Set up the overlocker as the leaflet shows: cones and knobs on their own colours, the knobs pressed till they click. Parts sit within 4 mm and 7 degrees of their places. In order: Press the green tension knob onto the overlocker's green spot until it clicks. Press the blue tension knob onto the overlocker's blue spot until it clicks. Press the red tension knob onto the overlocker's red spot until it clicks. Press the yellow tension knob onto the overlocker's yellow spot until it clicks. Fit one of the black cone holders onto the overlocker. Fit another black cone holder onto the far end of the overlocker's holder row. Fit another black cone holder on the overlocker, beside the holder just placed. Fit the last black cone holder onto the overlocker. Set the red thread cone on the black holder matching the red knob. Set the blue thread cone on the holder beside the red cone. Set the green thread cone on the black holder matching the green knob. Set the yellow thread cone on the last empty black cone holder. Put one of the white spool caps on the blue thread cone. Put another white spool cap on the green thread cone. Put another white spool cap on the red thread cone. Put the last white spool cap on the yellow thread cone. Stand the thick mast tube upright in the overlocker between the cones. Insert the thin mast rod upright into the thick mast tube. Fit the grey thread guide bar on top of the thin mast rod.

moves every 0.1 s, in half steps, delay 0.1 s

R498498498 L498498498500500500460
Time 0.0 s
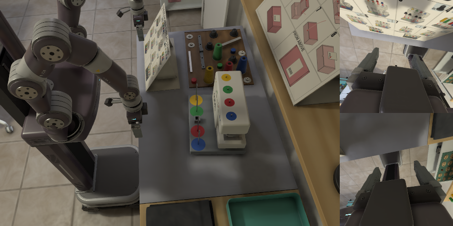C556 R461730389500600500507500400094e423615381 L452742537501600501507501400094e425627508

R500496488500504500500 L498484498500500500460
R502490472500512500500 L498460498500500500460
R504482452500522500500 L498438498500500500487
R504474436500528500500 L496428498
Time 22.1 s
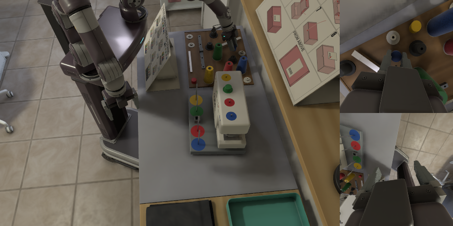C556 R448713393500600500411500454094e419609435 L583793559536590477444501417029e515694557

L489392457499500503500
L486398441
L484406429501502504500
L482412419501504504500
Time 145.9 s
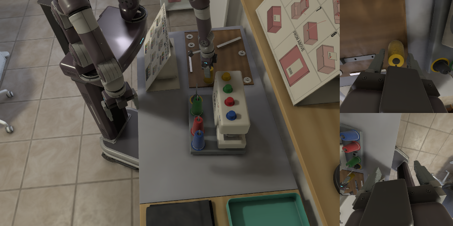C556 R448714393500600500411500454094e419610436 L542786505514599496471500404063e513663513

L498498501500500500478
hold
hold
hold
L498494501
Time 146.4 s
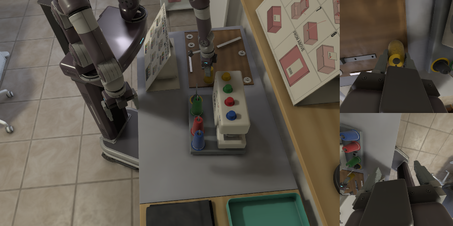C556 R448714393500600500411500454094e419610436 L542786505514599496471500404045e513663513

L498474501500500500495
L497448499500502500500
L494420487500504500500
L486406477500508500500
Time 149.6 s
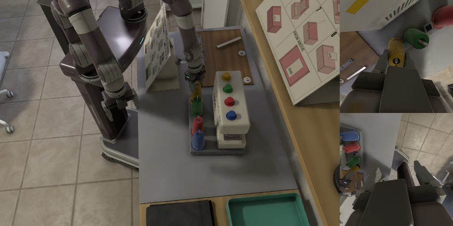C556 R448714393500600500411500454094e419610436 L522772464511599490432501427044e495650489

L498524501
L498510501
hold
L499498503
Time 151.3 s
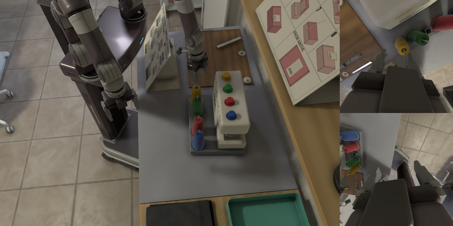C556 R448714393500600500411500454094e419610435 L527756472515598489439500421056e493639497

L588496577496470495500
L594516569497472492500
L600526561497472491500
L601534554497476491500
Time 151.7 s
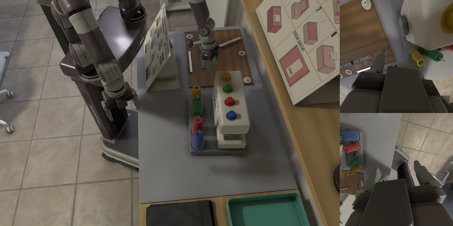C556 R448714393500600500411500454094e419610435 L545756487521597489456500410056e500639507

L602540549499480490500
L602544543498482488500
L600550539498484488500
L601554535499486490500
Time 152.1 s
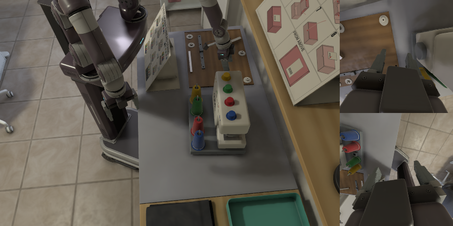C556 R448714393500600500411500454094e419610436 L566765496528595491469500405056e511651513

L599558529499488490500
L595564524499490490500
L589570520497492491500
L574574517497494492500
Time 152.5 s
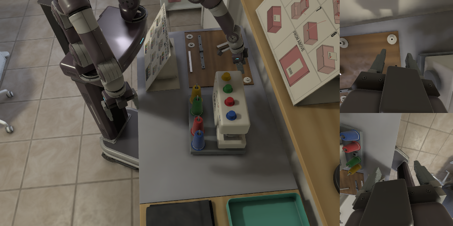C556 R448714393500600500411500454094e419610436 L589779501534594492477500403056e522675517

L556572510500494494500
L534562505
L513544502
L503524501499500496500
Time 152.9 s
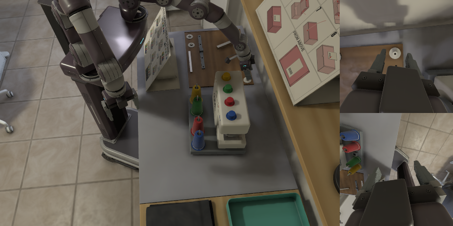C556 R448714393500600500411500454094e419610436 L597791503536593493480500402056e524691518

hold
hold
hold
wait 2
L497498499
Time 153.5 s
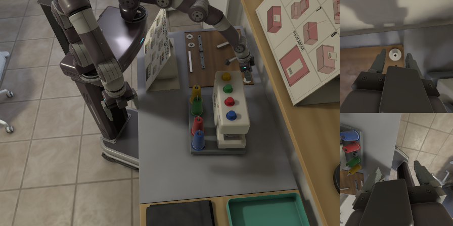C556 R448714393500600500411500454094e419610436 L597793503538592492480500402056e523695518

hold
hold
hold
L499512503500500500479
L499526503
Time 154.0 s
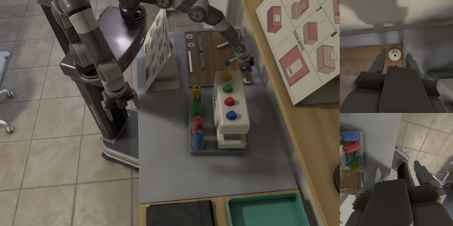C556 R448714393500600500411500454094e419610436 L597793503538592492480500402054e523695518

L499532503
L499528503
L496516501500500500500
hold
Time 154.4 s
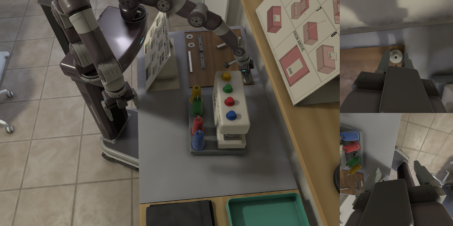C556 R448714393500600500411500454094e419610436 L597800503537593493480500402035e522703518

hold
L498498501
L500498500500500500476
hold
L498498501
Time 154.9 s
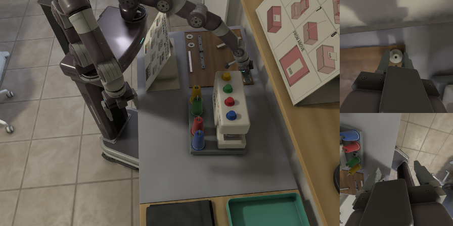C556 R448714393500600500411500454094e419610436 L597800503537593493480500402021e522704518

hold
L498494501
L498472501500500500495
L496444501
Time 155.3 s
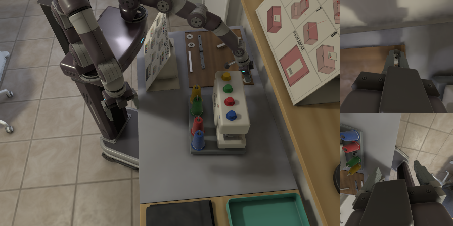C556 R448714393500600500411500454094e419610436 L597800503537593493480500402016e522703518

L489416500
L482400498500502500500
L470392493
L459394491501504502500
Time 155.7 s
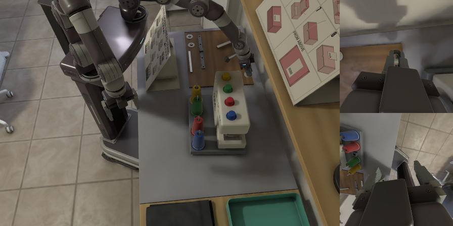C556 R448714393500600500411500454094e419610436 L596785503538592492479500402016e523685518

L451396487501504502500
L442402484501506502500
L433410477501508502500
L426414471501510502500
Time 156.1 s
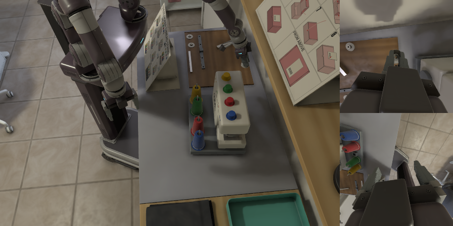C556 R448714393500600500411500454094e419610436 L585762499538592491476501403016e515655516

L422424464501512502500
L418430459499514503500
L413438452499518503500
L413444444501520502500
